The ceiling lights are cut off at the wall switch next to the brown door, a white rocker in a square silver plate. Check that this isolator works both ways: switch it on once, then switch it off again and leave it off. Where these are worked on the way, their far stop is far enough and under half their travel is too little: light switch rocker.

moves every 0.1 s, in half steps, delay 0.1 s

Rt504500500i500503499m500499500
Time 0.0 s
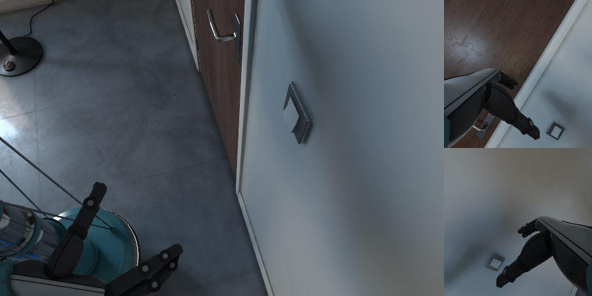C563 R478605276558512581577524441096t515488623i521606624m504606625e381642229 L451607399576512436436528428096t515512623i521394624m504394625e331633411

Rt519511500i502511495m500484500
Rt517521502i502510496m500479501
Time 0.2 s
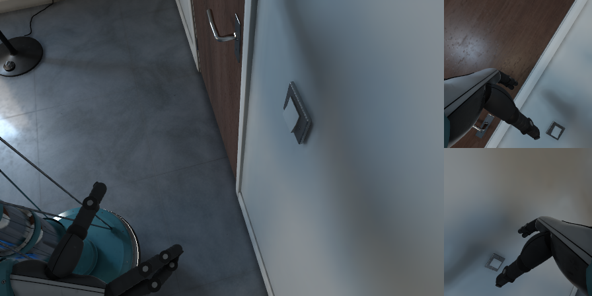C563 R478605276558512581577524441096t517488623i521607624m504606625e381642229 L451607399576512436436528428096t515512623i521394624m504394625e331633411

Rt511538502i502509495m499483502
Rt502539499i501509495m500480497
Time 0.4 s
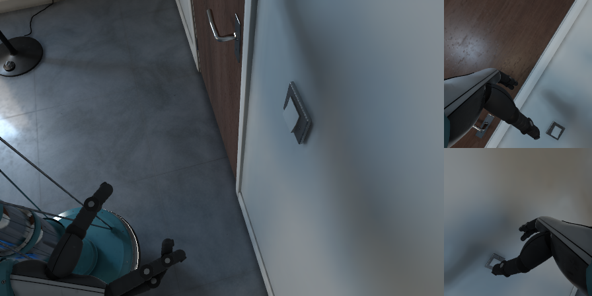C563 R478605276558512581577524441091t530497624i523613621m504593626e381642229 L451607399576512436436528428096t515512623i521394624m504394625e331633411

Rt500542492i501512493m500480496
Rt500540485i501515490m501480495
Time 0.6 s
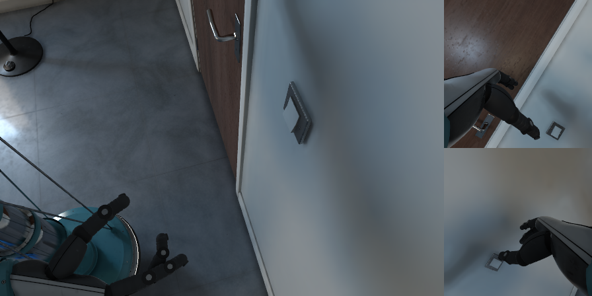C563 R478605276558512581577524441057t532528625i523619618m504579625e381642229 L451607399576512436436528428096t515512623i521394624m504394625e331633411

Rt500536480i501511492m501482493
Rt500532475m501482492
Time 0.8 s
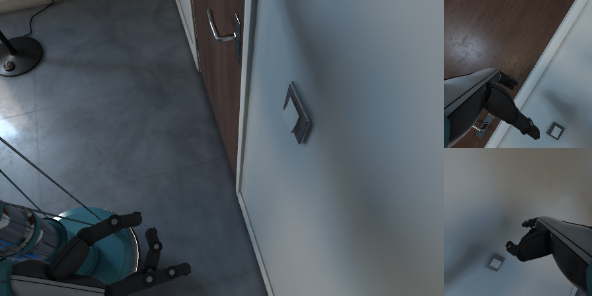C563 R478605276558512581577524441030t532553616i524628612m504567622e381642229 L451607399576512436436528428096t515512623i521394624m504394625e331633411

Rt500525474m500483490
Rm500485489
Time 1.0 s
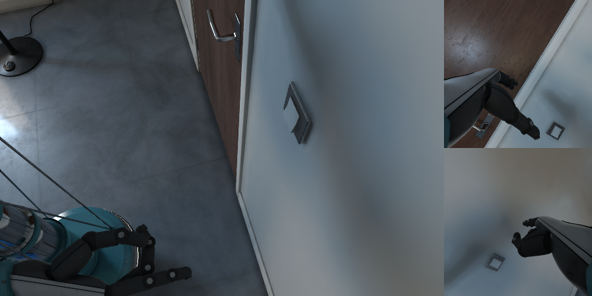C563 R478605276558512581577524441012t532568606i524630611m505558618e381642229 L451607399576512436436528428096t515512623i521394624m504394625e331633411

Rm500486488
Rm500487487
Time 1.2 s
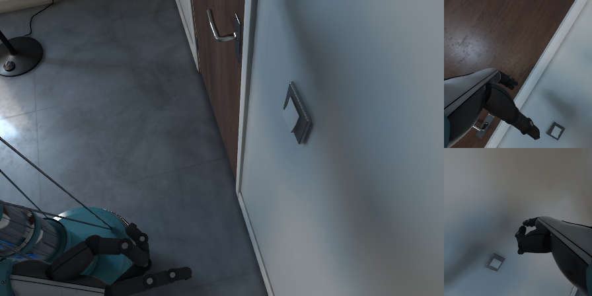C563 R478605276558512581577524441000t532582589i524630610m505546609e381642229 L451607399576512436436528428096t515512623i521394624m504394625e331633411

Rm500489486
R504506509m501490486
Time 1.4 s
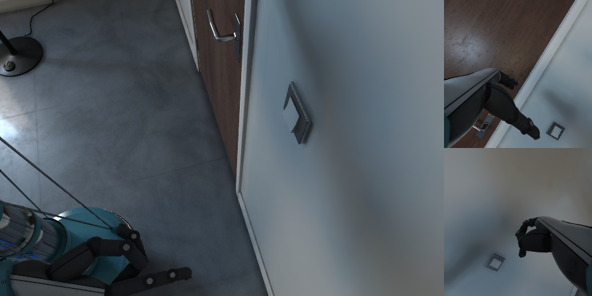C563 R478605276558512581577524441000t532583587i524631610m505538601e381642229 L451607399576512436436528428096t515512623i521394624m504394625e331633411

R511518526500498500500m501492485
R520532549498494499500m501495487
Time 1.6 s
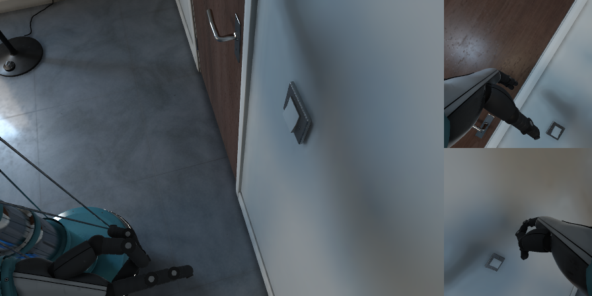C563 R479606277558512581577524441000t532583587i524631610m505532592e381642230 L451607399576512436436528428096t515512623i521394624m504394625e331633411

R527544568496492499500m500498490
R531550577496492499500m500501492
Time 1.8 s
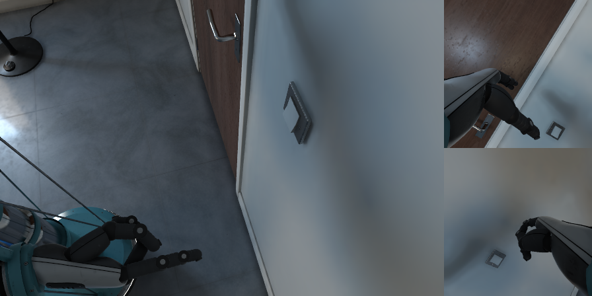C563 R481610283556513582579523443000t532583587i524631610m506528583e381643233 L451607399576512436436528428096t515512623i521394624m504394625e331633411

R530550581496492499500m500502494e520504532
R528550582495494497500m500503494e529498518
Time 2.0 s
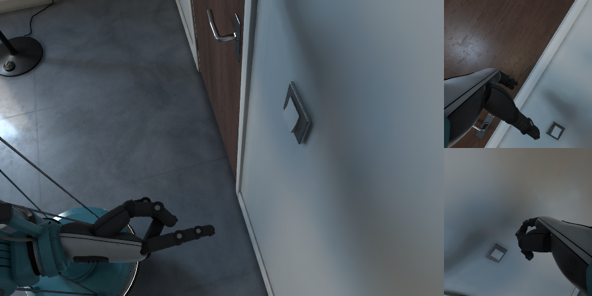C563 R484616292553514584581522445000t532583587i524631610m506529579e383644238 L451607399576512436436528428096t515512623i521394624m504394625e331633411

R528550582496494499500m500503495e534496514
R528548582496494499500m500503495e540496519
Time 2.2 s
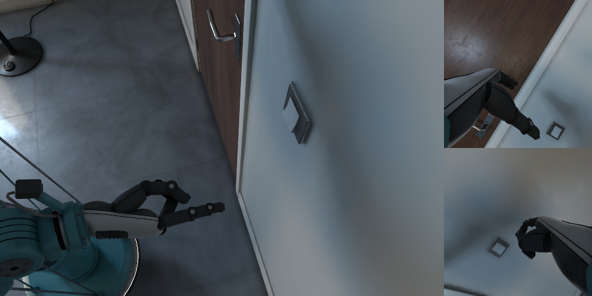C563 R487621301551515585582520447000t532583587i524631610m506531575e386644240 L451607399576512436436528428096t515512623i521394624m504394625e331633411

R528548582496494499500m500503495e541494525
R529548584496494499500m500504495e545490524
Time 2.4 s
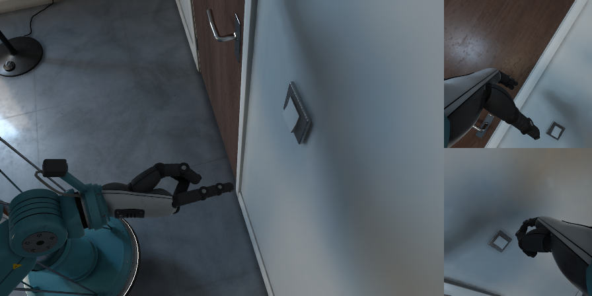C563 R490626310549516585583519448000t532583587i524631610m506533572e390644243 L451607399576512436436528428096t515512623i521394624m504394625e331633411

R529546584496492499500m500504495e555484522
R533546583494494499500m500504496e562480524
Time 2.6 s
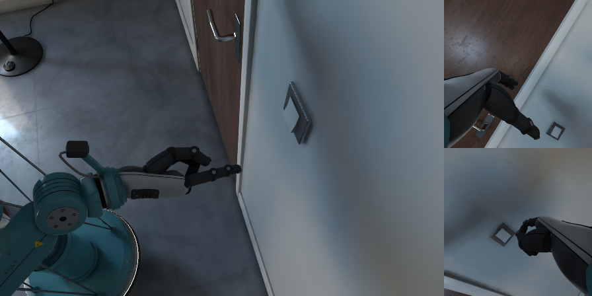C563 R493631319547517586585518450000t532583587i524631610m506535568e395643245 L451606399576512436436528428096t515512623i521394624m504394625e331633411

R538544579494494499500m500504496e562476534
R542536572496496499500e553478547
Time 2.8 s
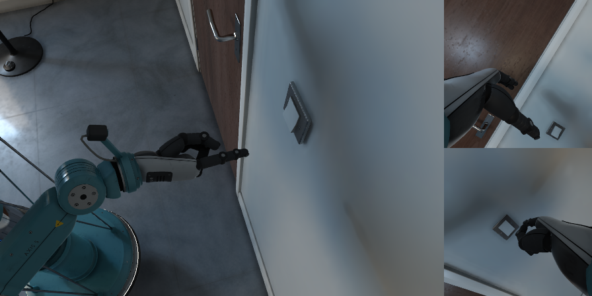C563 R497636328545519587586516452000t532583587i524631610m506538566e401641248 L451607399576512436436528428096t515512623i521394624m504394625e331633411

R546530561496496499500
R542520545
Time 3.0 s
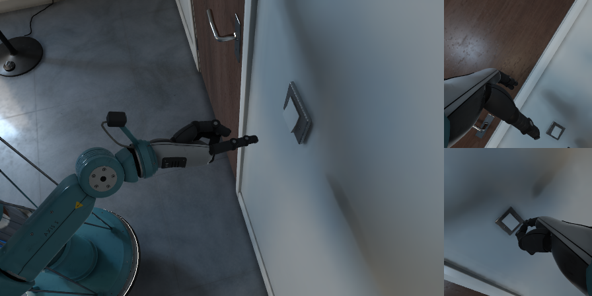C563 R501640335544520588587515453000t532583587i524631610m506540564e407638253 L451607399576512436436528428096t515512623i521394624m504394625e331633411

R532512531498498500500
R521506518
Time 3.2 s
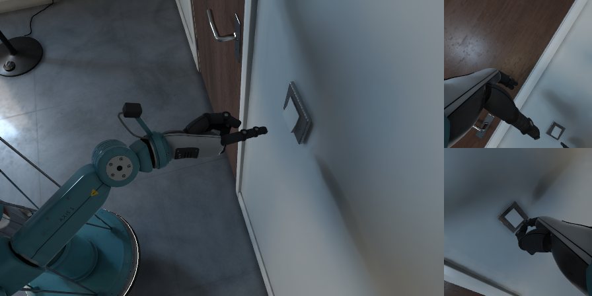C563 R506642340543520588587514454000t532583587i524631610m506540564e411636259 L451607399576512436436528428096t515512623i521394624m504394625e331633411

hold
hold
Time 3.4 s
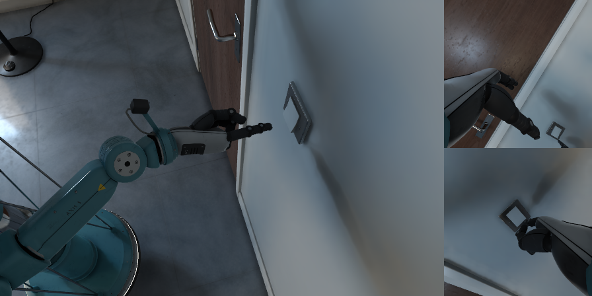C563 R507643342543521588588514454000t532583587i524631610m506540564e412635262 L451607399576512436436528428096t515512623i521394624m504394625e331633411

hold
hold
R514500505
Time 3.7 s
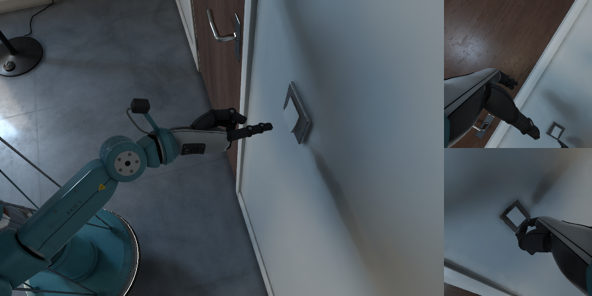C563 R507643342543521588588514454000t532583587i524631610m506540564e413635262 L451607399576512436436528428096t515512623i521394624m504394625e331633411

R525500510
R528498514
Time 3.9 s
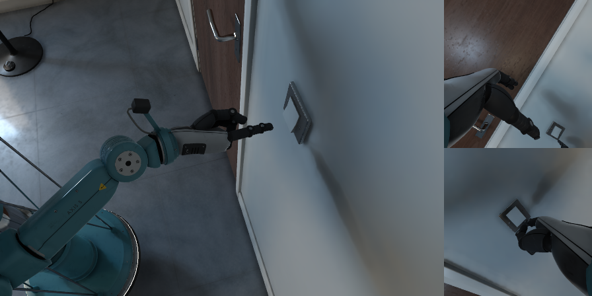C563 R508643342543521588588514454000t532583587i524631610m506540564e413634262 L451607399576512436436528428096t515512623i521394624m504394625e331633411

R525500510
R524500506
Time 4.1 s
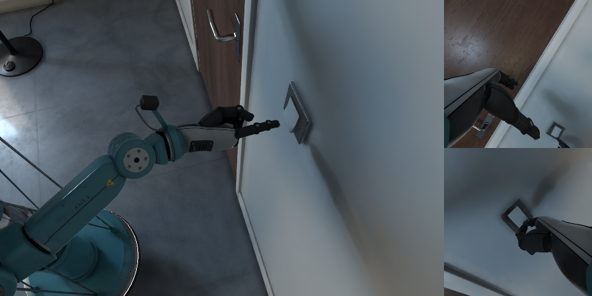C563 R511643343543521588588514454000t532583587i524631610m506540564e415632265 L451607399576512436436528428096t515512623i521394624m504394625e331633411

R519500503
R516500504
